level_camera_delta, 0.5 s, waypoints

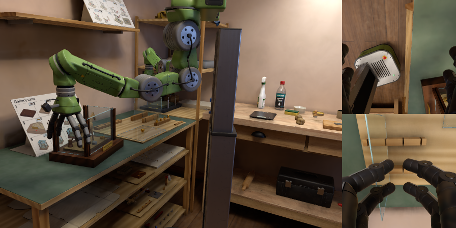R -148 298 1995, 0 100 1, -48 1 -88, 11, tips 18 -13 146, 18 13 146, -18 13 146, -18 -14 146. L -342 315 917, 1 100 1, -87 0 49, 126, tips 18 74 147, 18 -74 147, -18 -74 147, -18 74 147. Base. Camera 1356, 1 23 97, 100 -4 0

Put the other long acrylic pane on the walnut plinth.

R502504508499500500501t500500500i500499500m500499500r500501500 L502496508499500500500 B499498500
